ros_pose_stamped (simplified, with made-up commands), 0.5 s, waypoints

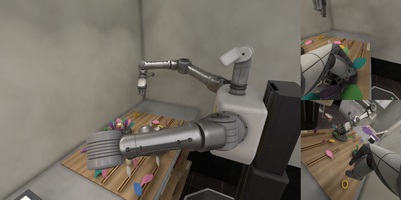R 695 -259 201, 0 0 -100, -33 94 0, 10, tips 15 32 134, 16 68 135, 7 48 80, -11 44 71. L 378 10 56, -47 -41 -78, -57 82 -8, 2, tips 16 -37 135, 17 -63 136, 7 -48 73, -11 -45 64. Base. Camera 101 726 641, 44 -81 -38, -88 -47 -3
right_pose: {position: {x: 0.6952, y: -0.2592, z: 0.2014}, orientation: {x: 0.167, y: -0.986, z: 0.002, w: 0.000}}
right_gripper: {position: 0.0097}
right_thumb: {thumb_x: 0.0155, thumb_y: 0.0321, thumb_z: 0.1344}
right_index: {index_x: 0.0163, index_y: 0.0684, index_z: 0.1355}
right_middle: {middle_x: 0.0071, middle_y: 0.0475, middle_z: 0.0800}
right_ring: {ring_x: -0.0107, ring_y: 0.0435, ring_z: 0.0713}
left_pose: {position: {x: 0.3780, y: 0.0099, z: 0.0557}, orientation: {x: 0.272, y: -0.904, z: 0.135, w: 0.300}}
left_gripper: {position: 0.0024}
left_thumb: {thumb_x: 0.0162, thumb_y: -0.0369, thumb_z: 0.1348}
left_index: {index_x: 0.0172, index_y: -0.0635, index_z: 0.1364}
left_middle: {middle_x: 0.0068, middle_y: -0.0475, middle_z: 0.0733}
left_ring: {ring_x: -0.0110, ring_y: -0.0446, ring_z: 0.0645}
base: {forward: 0.0000, left: 0.0000, turn_left: 0.000}

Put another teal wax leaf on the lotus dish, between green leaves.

right_pose: {position: {x: 0.6954, y: -0.2592, z: 0.2013}, orientation: {x: 0.167, y: -0.986, z: 0.001, w: 0.000}}
right_thumb: {thumb_x: 0.0159, thumb_y: 0.0317, thumb_z: 0.1344}
right_index: {index_x: 0.0159, index_y: 0.0688, index_z: 0.1355}
right_middle: {middle_x: 0.0070, middle_y: 0.0474, middle_z: 0.0800}
right_ring: {ring_x: -0.0106, ring_y: 0.0435, ring_z: 0.0714}
left_pose: {position: {x: 0.3793, y: 0.0101, z: 0.0703}, orientation: {x: 0.272, y: -0.904, z: 0.136, w: 0.300}}
left_gripper: {position: 0.0107}
left_thumb: {thumb_x: 0.0152, thumb_y: -0.0316, thumb_z: 0.1347}
left_index: {index_x: 0.0162, index_y: -0.0685, index_z: 0.1364}
left_middle: {middle_x: 0.0068, middle_y: -0.0475, middle_z: 0.0743}
left_ring: {ring_x: -0.0110, ring_y: -0.0446, ring_z: 0.0654}
base: {forward: 0.0001, left: 0.0000, turn_left: 0.000}
